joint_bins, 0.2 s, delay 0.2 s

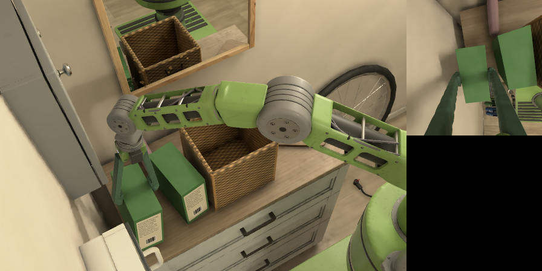R joints -47 60 51 7 63 45, 580 603 227, 0 15 -99, 0 -99 -15, 89. Torso joints 112. Camera -107 649 1307, 56 -23 -80, -47 -88 -8

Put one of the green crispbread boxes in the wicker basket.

130 114 133 129 137 127 156 128
